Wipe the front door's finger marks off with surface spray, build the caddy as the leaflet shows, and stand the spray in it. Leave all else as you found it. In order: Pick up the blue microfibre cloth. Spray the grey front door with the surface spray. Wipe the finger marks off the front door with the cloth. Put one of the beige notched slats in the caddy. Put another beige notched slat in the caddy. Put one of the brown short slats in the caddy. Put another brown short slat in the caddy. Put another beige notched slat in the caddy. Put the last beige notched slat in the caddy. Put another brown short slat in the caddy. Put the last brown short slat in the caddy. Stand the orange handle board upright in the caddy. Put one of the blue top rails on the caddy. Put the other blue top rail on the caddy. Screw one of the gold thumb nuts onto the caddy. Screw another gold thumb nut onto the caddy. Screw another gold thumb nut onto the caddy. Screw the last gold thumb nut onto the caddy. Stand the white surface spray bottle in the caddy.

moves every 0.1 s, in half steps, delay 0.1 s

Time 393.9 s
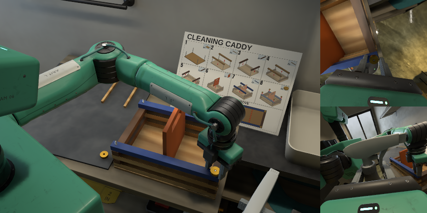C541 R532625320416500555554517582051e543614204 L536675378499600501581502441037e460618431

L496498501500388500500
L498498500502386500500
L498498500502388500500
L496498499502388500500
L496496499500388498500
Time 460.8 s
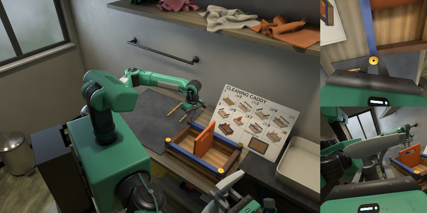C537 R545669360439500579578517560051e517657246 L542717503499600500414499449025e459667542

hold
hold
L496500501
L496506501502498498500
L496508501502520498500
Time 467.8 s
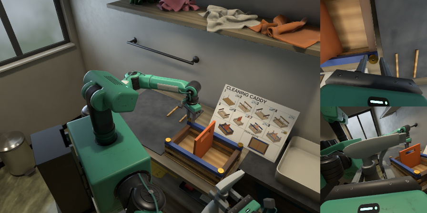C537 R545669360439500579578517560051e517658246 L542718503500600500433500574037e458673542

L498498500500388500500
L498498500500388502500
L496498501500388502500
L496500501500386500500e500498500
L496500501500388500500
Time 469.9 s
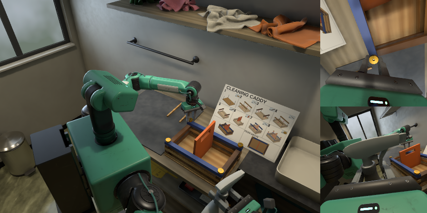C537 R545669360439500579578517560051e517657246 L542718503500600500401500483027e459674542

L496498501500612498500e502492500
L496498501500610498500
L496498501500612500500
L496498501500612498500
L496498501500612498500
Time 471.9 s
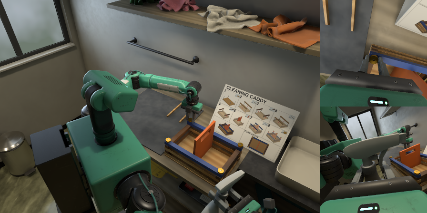C537 R545669360439500579578517560051e517657246 L542718503498600500570501428026e459671542

L497498505500612498500
L497498505500612500500
L497498505500604500511
L497498505500568498500
hold
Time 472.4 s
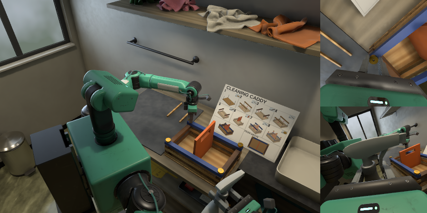C537 R545669360439500579578517560051e517657246 L542718503499600500481500402037e458671542

hold
L498498498502492500500e508492497
L498498498502454500500e508492497
L498498500500414500500
L496500501500392500500
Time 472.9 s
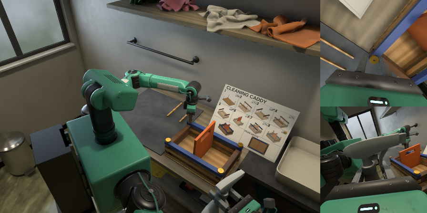C537 R545669360439500579578517560051e517657246 L542718503499600501498501400037e459670542

L496498503500388500500
L498498500500388500500
L498498500500388500500
L498498500500388500500
L496498501500388500500e502498500
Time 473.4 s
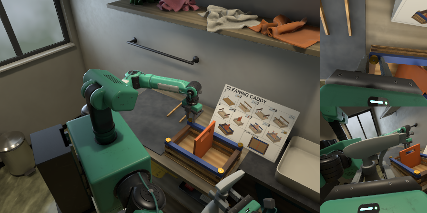C537 R545669360439500579578517560051e517657246 L542718503499600501584502446037e459672542

L496498501500388500500
L498498500500388500500
L498498500500388500500
L496498501500390500500
L496498501500388500500
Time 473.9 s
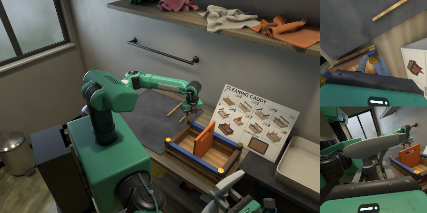C537 R545669360439500579578517560051e517657246 L542718503498600500590501544037e459672542

L498500500500388500500
L498500500500388500500e500500500
L498498500500388500500
L496498501500390500500
L496500501500390500500
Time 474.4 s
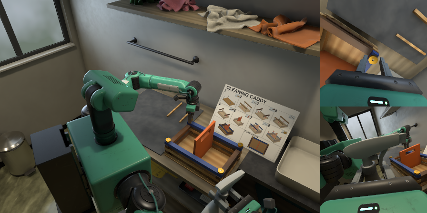C537 R545669360439500579578517560051e517657246 L542718503499600500509500600037e459673542

L498498502500386500500
L498498502500388500500
L498498500500388502500e502496500
L496498501500388502500
L498498500502390500500
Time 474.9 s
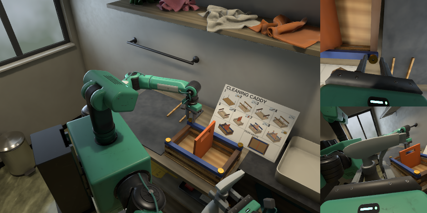C537 R545669360439500579578517560051e517657246 L542718503499600500419500558037e458673542

L498500500502388500500
L498498500500388500500
L496498501500390500500
L496498501500390500500
L496498501500396500500
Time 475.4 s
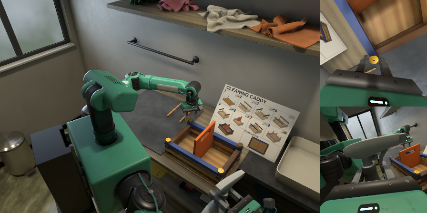C537 R545669360439500579578517560051e517657246 L542718503500600501408500461037e459674542

L498498500500432500500
hold
hold
L496500501498500500463
hold
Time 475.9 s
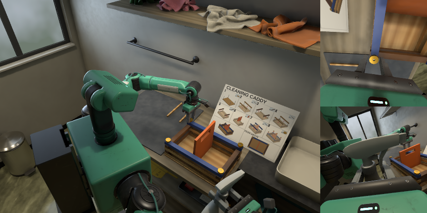C537 R545669360439500579578517560051e517657246 L542718503500600501431500428037e459675542

hold
hold
L498498502
hold
hold
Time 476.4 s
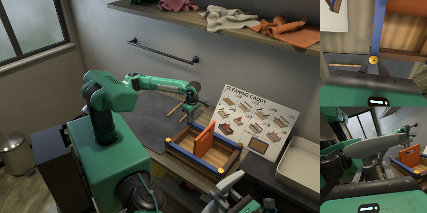C537 R545669359439500579578517560051e517657246 L542718503499600500431500428027e459675542

L498498502500546500500
L498498502500592500500e502494500
L498498502500612498500
L496498503500612498500
L496498503500612498500
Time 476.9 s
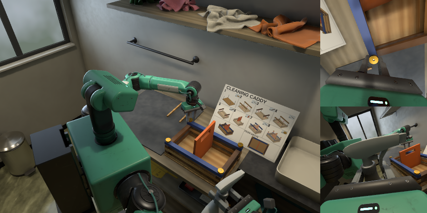C537 R545669360439500579578517560051e517657246 L542718503499600500402499482027e459674542

L496498503500614498500
L496498503500612498500e502494500
L496498503500612498500
L496498503500612498500
L496498503500614498500
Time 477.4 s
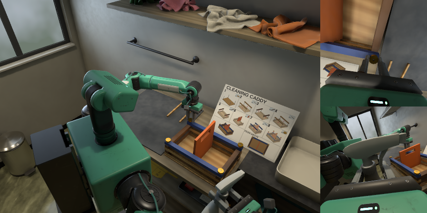C537 R545669359439500579578517560051e517657246 L542718503499600500434499575027e459673542

L496498503500614498500
L494498503500610498500e500494500
L494498503498612498500
L494498503498612498500
L494498503500612498500
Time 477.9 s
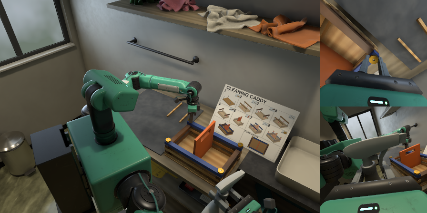C537 R545669359439500579578517560051e517657246 L543718503499600500530500595027e459672542

L494498503500612500500
L495498505500612500500
L495498505500612500500e504490499
L495498505500610500500
L495498505500614500500
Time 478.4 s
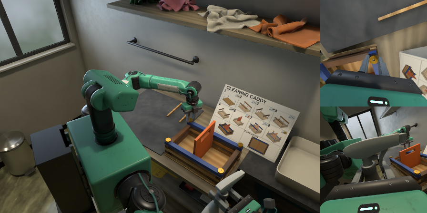C537 R545669359439500579578517560051e517658246 L542718503499600500597501523027e459671542

L497498505500612500500
L497498505500612498500
L497498505502612498500
L497498505502612498500
L497498505500614498500e500494500
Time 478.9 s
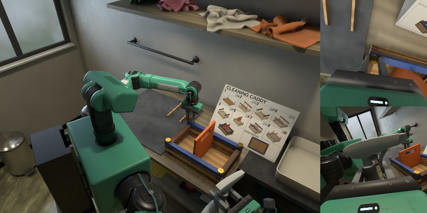C537 R545669360439500579578517560051e517658246 L542718503499600500570501428027e459672542

L497498505500612500500
L497498505500612498500
L497498505500604498510
L497498505500566498500
L497498505500526500500
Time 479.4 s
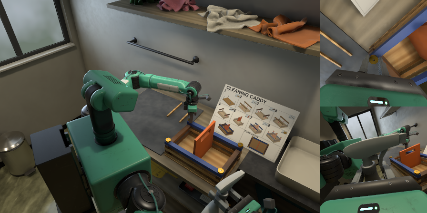C537 R545669360439500579578517560051e517657246 L542719503499600501480500402036e458671542

L498498500
L498498498500492500500
L498498498500454500500
L498498500500412500500
L498498500500392500500e502494500
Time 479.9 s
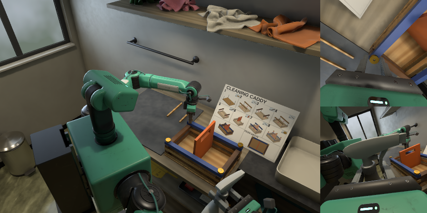C537 R545669360439500579578517560051e517657246 L542718503499600500498500400037e459671542

L496498501500388500500
L496498501500388500500
L496498501500390500500
L498498500500390502500
L498498500500388502500
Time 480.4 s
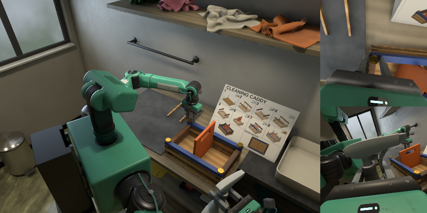C537 R545669360439500579578517560051e517658246 L542718503499600500584501446037e459671542

L498500500500388500500
L496498501500386500500
L496498501500386500500
L498498500500388500500
L498500500500390500500
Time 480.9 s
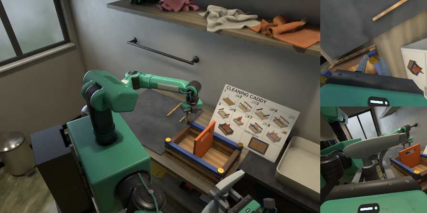C537 R545669360439500579578517560051e517658246 L542718503499600500589501545037e459672542

L498498500500388500500
L496498501502386500500e500498500
L496498501502388500500
L498498500500390500500
L498500502498390500500
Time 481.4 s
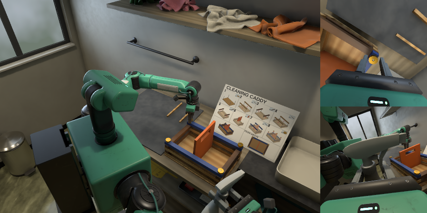C537 R545669360439500579578517560051e517657246 L542718503500600500508500600037e458673542

L498500502500388500500
L496498501500388502500e502498500
L498498498500388502500
L498496500500390500500
L498498500500390500500
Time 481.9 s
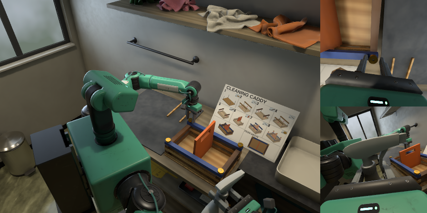C537 R545669360439500579578517560051e517658246 L542718503499600500419499558037e459673542

L496500503500388500500
L496500503500386500500
L496498501500390502500
L498498500500388502500
L498498500500396500500e502496500
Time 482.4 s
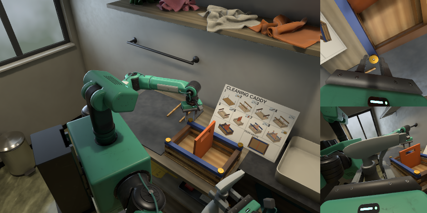C537 R545669360439500579578517560051e517658246 L542718503499600500408499460037e459675542

L496498501500434500500
L496498501
hold
L498498500500500500463
hold
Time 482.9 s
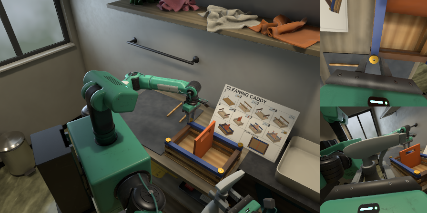C537 R545669360439500579578517560051e517658246 L542718503499600501431500428037e459674542

hold
hold
hold
hold
L498498502500546498500
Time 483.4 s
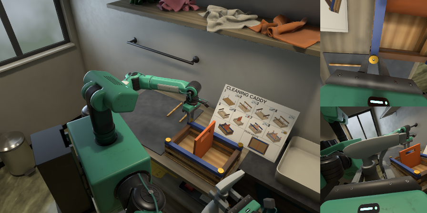C537 R545669360439500579578517560051e517658246 L542718503499600500431500428027e459674542

L498498502500592498500
L498498500500612498500
L496498501500610498500
L496498501500612498500
L496498501500612498500
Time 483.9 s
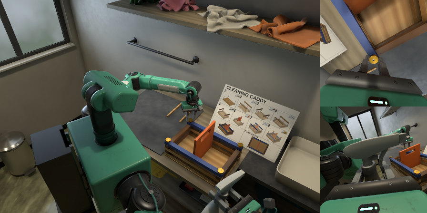C537 R546669360439500579578517560051e517658246 L542718503499600500400499503027e459674542

L496498501500612498500
L496498501500612498500e500496500
L496498501498612498500
L494498501498614498500
L494498501498612498500
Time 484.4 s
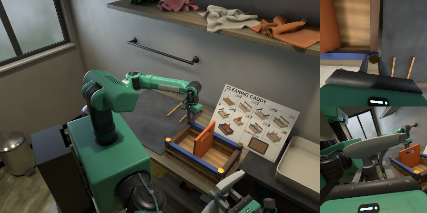C537 R545669359439500579578517560051e517657246 L543718503499600500451499587027e459673542

L494498501498612498500e500496500
L494498503498612500500
L494498503498612500500
L494498503500612500500
L494498503500612500500
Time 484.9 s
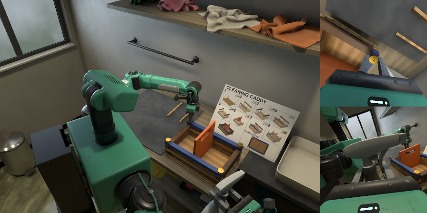C537 R545669359439500579578517560051e517657246 L543718503499600500550500587027e459672542

L494498503500612500500
L495498505500612500500e502494500
L495498505500612500500
L495498505500612500500
L495498505500612500500
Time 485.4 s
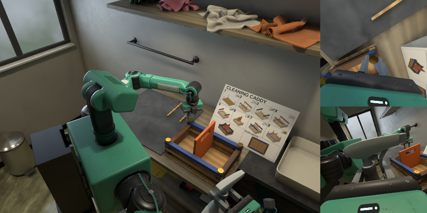C537 R545669359439500579578517560051e517658246 L542718503499600500600501502027e459672542

L497498505500610500500
L497498505500610500500e502492500
L497498505500612498500
L497498505500612498500
L497498505500610500500
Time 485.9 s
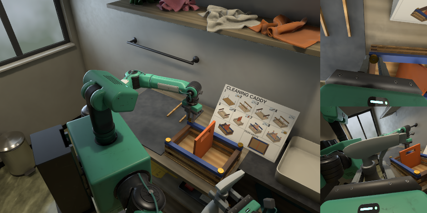C537 R545669360439500579578517560051e517657246 L542719503499600501553501415027e459671542

L497498505500610500500
L499498504500604498510
L498498502500566498500
L498498502500524500500
hold
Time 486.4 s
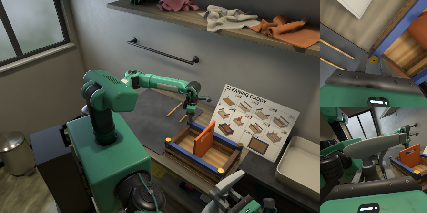C537 R545669360439500579578517560051e517657246 L542718503500600501477501403037e458671542

L496500501500492500500
L496498501500454500500
L496498501500412500500
L496498501500394500500e502494500
L496498501500390500500
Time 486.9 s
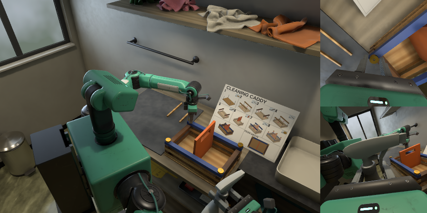C537 R545669360439500579578517560051e517658246 L542719503499600501518501402037e459671542

L498496500500388500500
L498498500500388500500
L496500501500388500500
L496500501500388500500
L498498500500388500500
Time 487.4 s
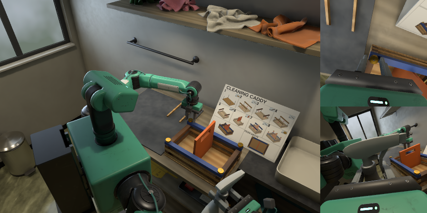C537 R545669360439500579578517560051e517658246 L542718503499600501593502464037e459671542

L498498500500388500500
L498498500500388500500
L496498501500388500500
L496498501500388500500
L498500500500390500500e500498500
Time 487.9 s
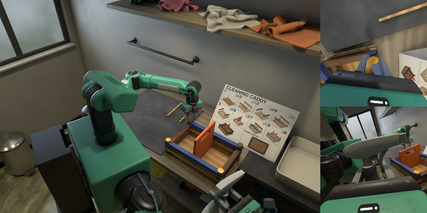C537 R545669360439500579578517560051e517658246 L542718503499600500579501562037e459672542

L498500500500388500500
L498498500500388500500
L496498501500388500500
L496498501500390502500
L498498500500388502500
